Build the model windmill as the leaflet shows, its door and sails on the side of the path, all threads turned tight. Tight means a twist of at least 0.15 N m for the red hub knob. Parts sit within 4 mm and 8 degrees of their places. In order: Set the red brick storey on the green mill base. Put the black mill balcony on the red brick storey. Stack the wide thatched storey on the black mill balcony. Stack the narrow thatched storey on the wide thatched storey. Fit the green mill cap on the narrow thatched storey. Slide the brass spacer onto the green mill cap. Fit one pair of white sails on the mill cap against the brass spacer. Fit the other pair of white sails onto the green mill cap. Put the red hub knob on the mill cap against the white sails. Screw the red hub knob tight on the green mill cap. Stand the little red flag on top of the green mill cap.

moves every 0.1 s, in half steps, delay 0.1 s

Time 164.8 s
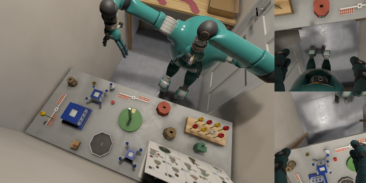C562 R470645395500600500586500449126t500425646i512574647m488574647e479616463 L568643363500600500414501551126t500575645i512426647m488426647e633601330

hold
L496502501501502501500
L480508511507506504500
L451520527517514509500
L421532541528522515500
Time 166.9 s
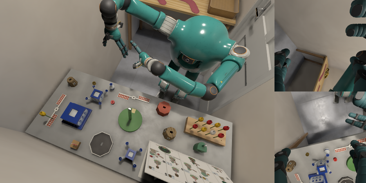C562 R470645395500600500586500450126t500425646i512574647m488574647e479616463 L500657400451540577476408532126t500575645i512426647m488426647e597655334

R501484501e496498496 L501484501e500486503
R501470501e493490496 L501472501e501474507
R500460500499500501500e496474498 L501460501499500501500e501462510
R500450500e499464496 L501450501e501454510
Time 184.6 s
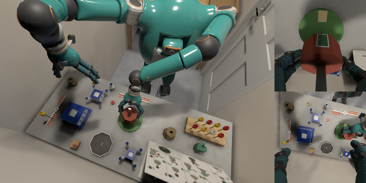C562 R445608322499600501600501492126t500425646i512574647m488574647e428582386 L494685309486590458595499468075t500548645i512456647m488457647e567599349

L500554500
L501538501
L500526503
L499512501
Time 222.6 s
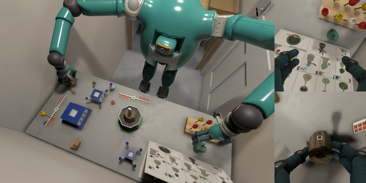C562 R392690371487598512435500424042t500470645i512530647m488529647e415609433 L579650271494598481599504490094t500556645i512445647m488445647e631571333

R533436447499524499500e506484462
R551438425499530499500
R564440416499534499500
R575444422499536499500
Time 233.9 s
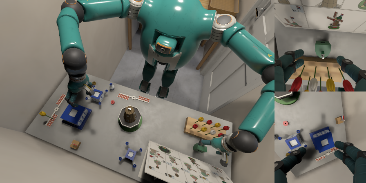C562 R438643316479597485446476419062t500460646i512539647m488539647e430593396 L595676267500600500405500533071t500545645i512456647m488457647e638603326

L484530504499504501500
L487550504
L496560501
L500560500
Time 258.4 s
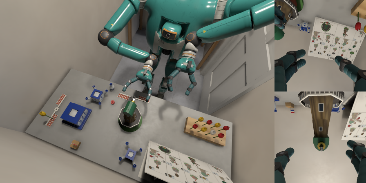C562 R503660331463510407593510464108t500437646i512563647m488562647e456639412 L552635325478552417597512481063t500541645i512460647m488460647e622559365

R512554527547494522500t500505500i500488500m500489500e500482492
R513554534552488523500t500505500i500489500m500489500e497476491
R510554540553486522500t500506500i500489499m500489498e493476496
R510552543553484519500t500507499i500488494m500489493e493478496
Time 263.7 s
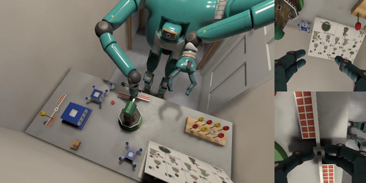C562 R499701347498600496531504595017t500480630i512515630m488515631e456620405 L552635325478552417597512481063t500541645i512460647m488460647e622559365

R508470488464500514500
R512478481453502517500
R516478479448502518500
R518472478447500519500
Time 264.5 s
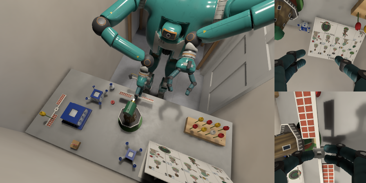C562 R505686338476572435523569568018t500480630i512515631m488515631e456618405 L552635325478552417597512481063t500541645i512460647m488460647e622559365

R508428488444500519500
R503424489446502518500t500505498m500496498
R499426490451502518500i500496498
R493432490456500517500m500495498
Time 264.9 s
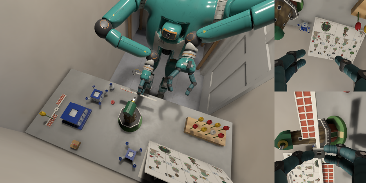C562 R506667335467532411510595531017t500480630i512515631m488515631e459619403 L552635325478552417597512481063t500541645i512460647m488460647e622559365

R489442485461500514500m500496498
R486454483467500512500t500504498i500497499m500497498
R484470477473500509500
R484482474479500506500
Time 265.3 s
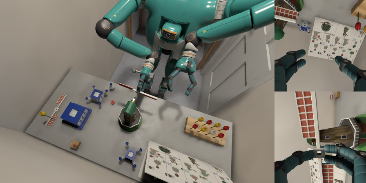C562 R503656331465506406501600505018t500480630i512515631m488515630e459618403 L552635325478552417597512481063t500541645i512460647m488460647e622559365

R491492484488500505500
hold
R500500500
hold
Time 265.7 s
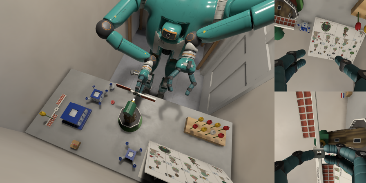C562 R502655329465500406499600500018t500480630i512515631m488515630e460619403 L552635325478552417597512481063t500541645i512460647m488460647e622559365

R501502499499500499500
R500504492493504498500t500506497i500496498m500495498
R501506486490506498500
R501506483492506500500t500507497i500495498
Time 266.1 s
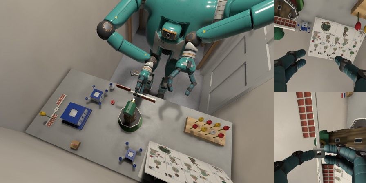C562 R502656327463496407500600495017t500481630i512515631m488515630e462621402 L552635325478552417597512481063t500541645i512460647m488460647e622559365

R498504483492506500500
R495502483
R493500484
R493498484e502492496
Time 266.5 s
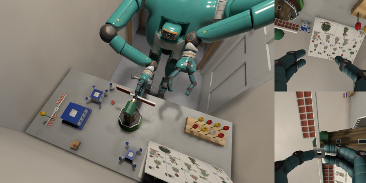C562 R501656323461493408500600492017t500481630i512515631m488515631e464623401 L552635325478552417597512481063t500541645i512460647m488460647e622559365

R492500483e502492496
R492500483
R492498483
R492500483m500494497
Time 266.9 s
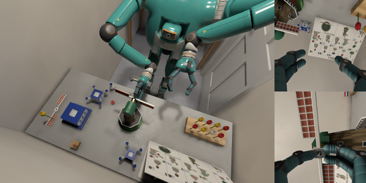C562 R499656320461493408500600492017t500481630i512514631m488515631e464622400 L552635325478552417597512481063t500541645i512460647m488460647e622559365

R495500486
Ri500494497
R497502494t500507497m500493498
R497502494t500508496i500493496m500493497
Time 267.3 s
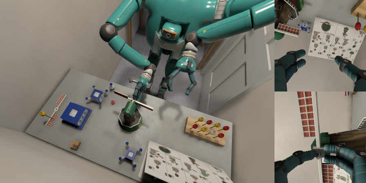C562 R499656319461493408500600492016t500481629i512514631m488515630e464622400 L552635326478552417597512481063t500541645i512460647m488460647e622559365

hold
Rt500506498i500495498m500495498
R499502496t500502499i500498499m500498499
Rt500499500i500501500m500501500
Rt500498500i500502500m500502500
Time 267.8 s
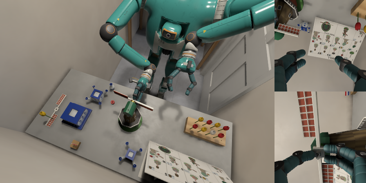C562 R499656319461493408500600492017t500481629i512514631m488515630e464622400 L552635326478552417597512481063t500541645i512460647m488460647e622559365

Rt500496500i500504500m500504500
Rt500495501i500505500m500505500
Rt500488501i500513500m500513500
Rt500489501
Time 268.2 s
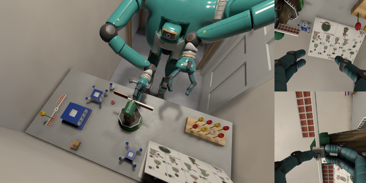C562 R499656318461493408500600492029t500475629i512521631m488521631e464622400 L552635325478552417597512481063t500541645i512460647m488460647e622559365

Rt500494501
hold
Rt500501500
hold
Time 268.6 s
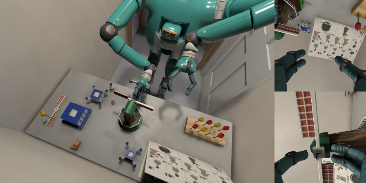C562 R499656318461493408500600492043t500469630i512529631m488529631e464622400 L552635325478552417597512481063t500541645i512460647m488460647e622559365

R501500501
hold
R501500504
R506502519
R513502534
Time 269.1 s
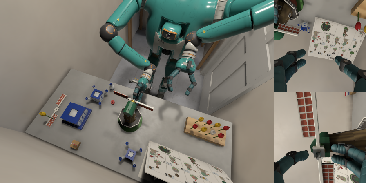C562 R499656320461493408500600493043t500469630i512529631m488529631e464622400 L552635325478552417597512481063t500541645i512460647m488460647e622559365

R517504550500500497500
R511502561500500492500
R479496563502500473500e458496528
R446490556503500453500e427484554
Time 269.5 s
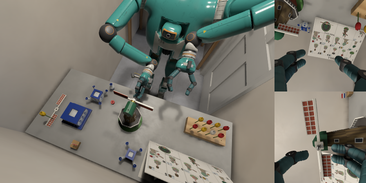C562 R500656332461498408510599494043t500469630i512529631m488529631e459623403 L552635325478552417597512481063t500541645i512460647m488460647e622559365

R423486550505502444500e411476575
R412484544506504442500e409470590
R410484535506508442500e417464596
R411482528505510444500e430458598
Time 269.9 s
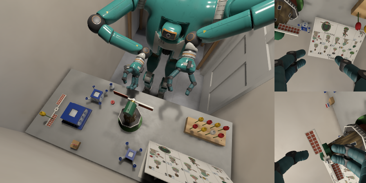C562 R482654342461519410551586496043t500469630i512529631m488529631e440617422 L552635325478552417597512481063t500541645i512460647m488460647e622559365

R416482524505512444500e443456594
R419484518506516442500e454456589
R423482511508518444500e469454578
R428480507508520446500
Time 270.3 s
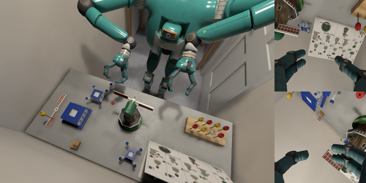C562 R466651346463537415579561493043t500469630i512529631m488529631e430607441 L552635325478552417597512481063t500541645i512460647m488460647e622559365

R433482507509522448500
R436484505509526448500
R441484501507528449500
R446486501509530451500
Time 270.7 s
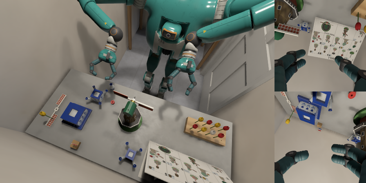C562 R450647347468558425595523477043t500469630i512529631m488529631e428600452 L552635325478552417597512481063t500541645i512460647m488460647e622559365

R450486502512532454500
R453486503512534454500
R459488503513536455500
R462488506513538458500
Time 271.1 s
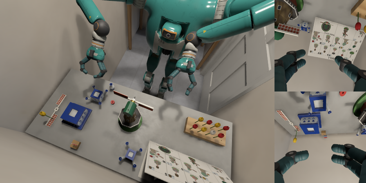C562 R441645348473572436590496457043t500469630i512529631m488529631e428596454 L552635325478552417597512481063t500541645i512460647m488460647e622559365

R464490509514540459500
R467490512516540461500
R471490516515542464500
R472492523515544467500e505488487
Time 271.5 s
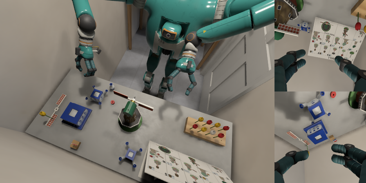C562 R432642351481587454565476427043t500469630i512529631m488529631e429595451 L552635325478552417597512481063t500541645i512460647m488460647e622559365

R475492529517546468500
R476492536519548471500
R477492546519548474500
R477494557521548475500
